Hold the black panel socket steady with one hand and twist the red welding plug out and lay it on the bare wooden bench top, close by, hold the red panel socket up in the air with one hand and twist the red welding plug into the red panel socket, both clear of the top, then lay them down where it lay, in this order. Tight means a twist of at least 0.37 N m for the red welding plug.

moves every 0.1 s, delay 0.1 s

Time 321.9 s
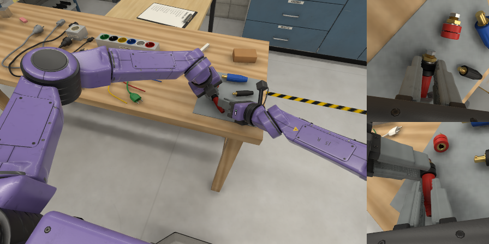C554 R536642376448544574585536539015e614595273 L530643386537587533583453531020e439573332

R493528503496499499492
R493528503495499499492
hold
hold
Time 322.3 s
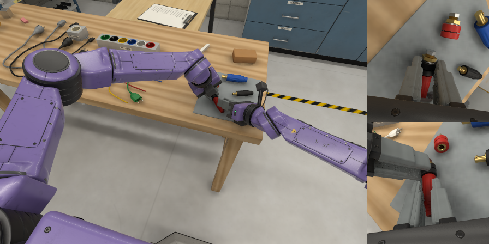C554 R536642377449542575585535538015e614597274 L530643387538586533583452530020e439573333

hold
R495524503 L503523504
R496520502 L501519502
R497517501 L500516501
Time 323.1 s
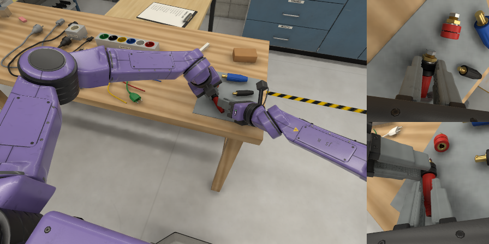C555 R536641375448544573585536538015e614595272 L530643385538586533582452530020e438572330

hold
R496517501 L502516503
R494521500 L504520504
R492523500 L506523505498500502500
R490526500 L508525506497499504500
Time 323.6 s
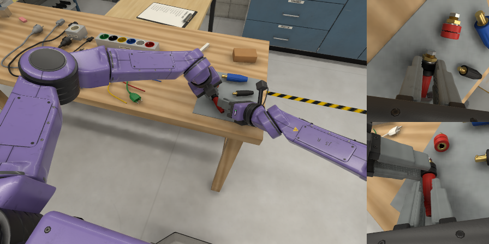C554 R536641375448544574585536538014e614595272 L530643385538587533583452531020e438572331

R490527500 L508526507496499507500
R489527500 L508526507494498510500
L509526507492498515500
R489527500494497499486 L509526508490497519500
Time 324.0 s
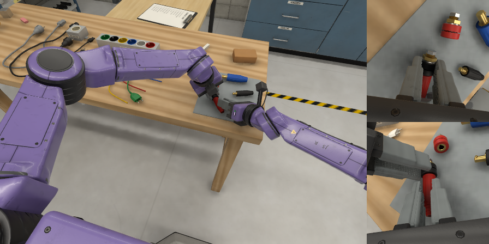C554 R536642377450542575586535538014e614598273 L530643387534589531585457531019e442573333

L509526508490497522500
R502507508499500500500 L502508508499500500500
L501508508500500496500
hold
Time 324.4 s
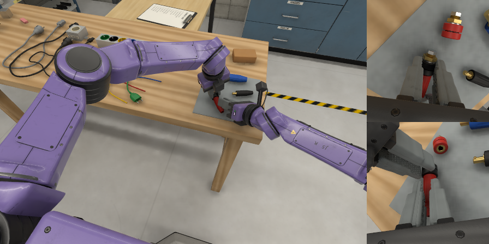C554 R536641377450542576586534538011e613599273 L531643387516596524591476535019e454571332

L499509507500500498491
L499510506500499500492
L499510505501499501486
hold
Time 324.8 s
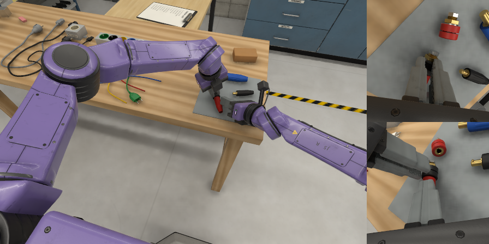C555 R537641376450541576586535537000e614599270 L531642386523594525589469534010e449570330

hold
R499504503 L500509505500500501514
R499500503498500500510 L500505504500500501519
R499495503 L497498504
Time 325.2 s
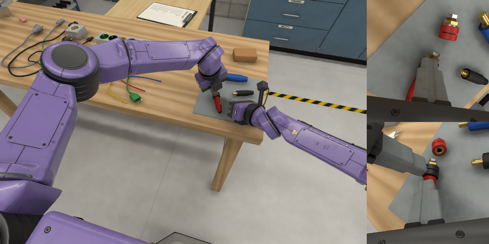C555 R537641376450542576586535537000e614598271 L531641386524594526589469534003e449570330

R498489503499500500507 L494486502500500500506
R497485503498500498500 L492479501500502496500
R496484503495500496509 L492478499500505492505
R496489502491501493500 L494483499500508487500
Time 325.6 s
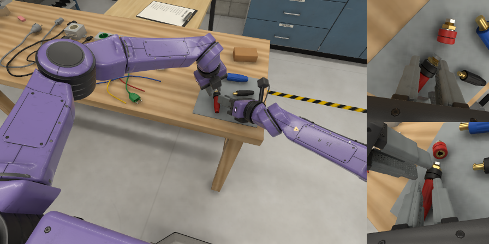C555 R536639375450543575586536537017e614595270 L529639385524594525589468533025e447568328

R498495502488502491509 L496489500500511484506
R499500501485502490500 L498494500500513481500
R500502501484502489504 L499495500500513480500
R500502500484502489500 L499495500500513479500
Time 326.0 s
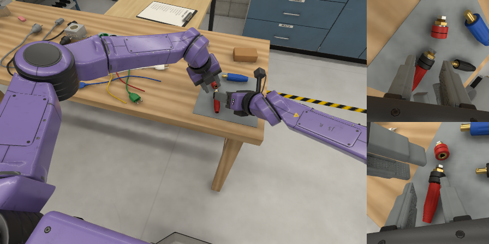C555 R535636376455555570589532532035e612585275 L528634385540589521586455524036e437570329

R500502500484502488500 L499494500500513479500
R499501500484502488500 L498495501500514479500
R499501500484502489500 L498495501500514479500
R499502499484502489500 L497495501500514478500
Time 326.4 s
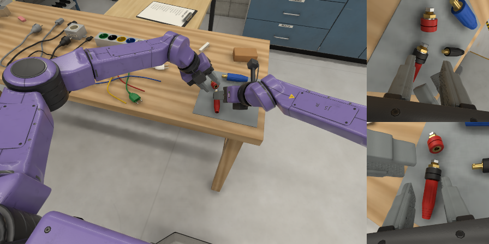C555 R535636377464571560593526525039e606576280 L528632385562578514577437513036e428578328

R499502499484501489500 L497495500500513478500
R499501500484501489500 L496495500500513479500
R498501500484502489500 L496495500500513480500
R498500500484502489500 L497497500500509485500
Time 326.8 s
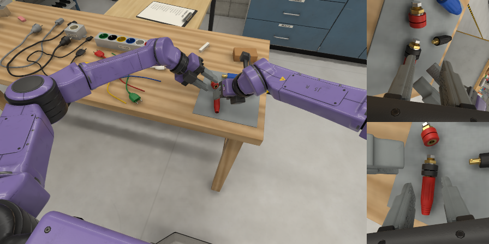C555 R535637376475584547596518519039e598571285 L527631385579561503561421502036e423588326

R498500500485502489500 L499498500
R499499500489501492500
R499500499 L500499500500501498500
hold
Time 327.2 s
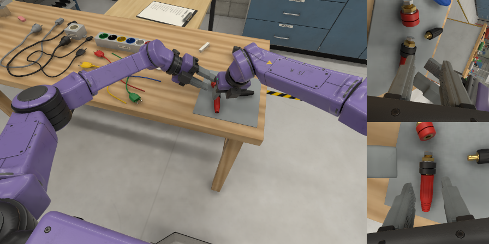C555 R534637377485593533598510515039e587568290 L526630385586551497551414498036e424593325

hold
hold
hold
R498504500502506500495
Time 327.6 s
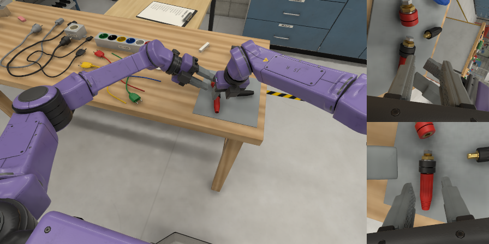C555 R534637376487594531599509515039e586568290 L526630385587550496550413498036e424593325

R496508500504512500494
R495512500506518500500
R495514500506519500500
R496518500505515500500
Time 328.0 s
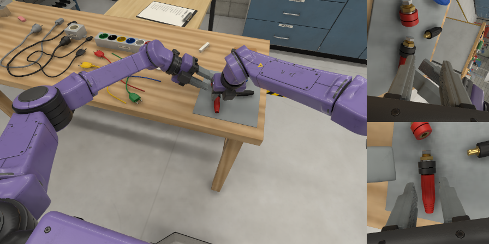C555 R533640376491593536600508502033e585568290 L526630385587550496550413498036e424593325

R497522500
R498522500
R499518500
R500511500
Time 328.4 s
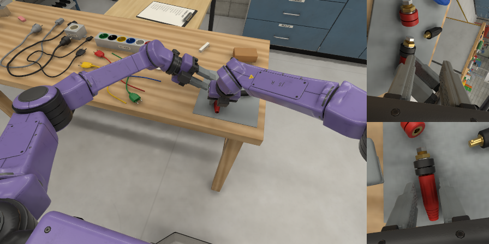C555 R532646376495592540599509492033e584570291 L526630385587550496550413498036e424593325

hold
hold
R500506500499500501467
L501501501
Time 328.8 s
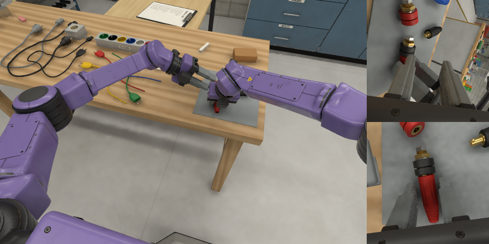C555 R532647377496591540599508492030e584571292 L526630386587550496550413498036e424593325

hold
hold
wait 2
R499498498
R499490496
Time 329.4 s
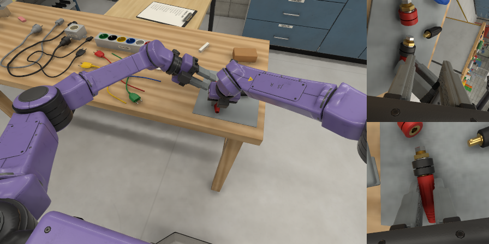C555 R532647377495591541599508492020e584571292 L526630386587550496550413498036e424593325

R501484493499499506500
R503479492500499512500
R503482492500499520500
R502487493500499526500
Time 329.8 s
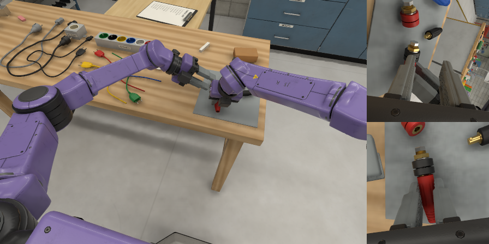C555 R533643375491591540599513493020e588569290 L526630385587550496550413498036e424593324

R500491495500498529500
R500493495500498531500
R501493495500498532500
R502493494500498532500 L499500499
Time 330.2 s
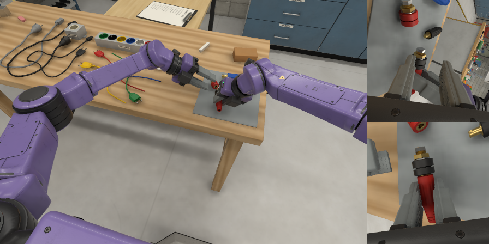C555 R532640373461583539589545494020e602578283 L526630385587550496550413498036e424593325

R503493495500498532500
R504493495500498532500
R504492495500499532500 L500500500
R505492495500499530500
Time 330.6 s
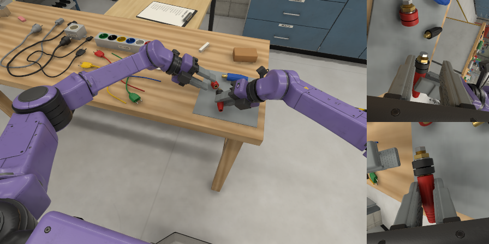C555 R533637371434565537569572496020e609591276 L526630385587550496550413498036e423593325

R504494496501499522500
R503496498501500513500
hold
R500499499500500502500
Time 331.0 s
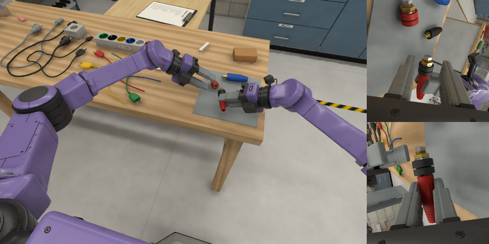C555 R534636370421548537551586497020e610599272 L526630385587550496550413498036e423593325

R499500499
hold
L501500499500500501500
L506503498500500502500
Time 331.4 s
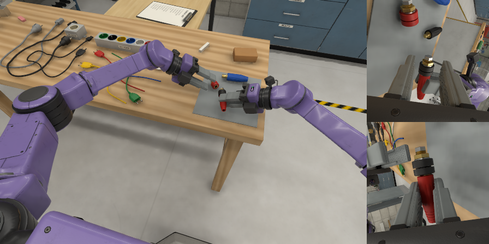C555 R534636370420548537550587497020e610599272 L526630385587550496550413498036e424593325

L513505497500500504500
L520508496500500506500
L525510495500500507500
L526512495
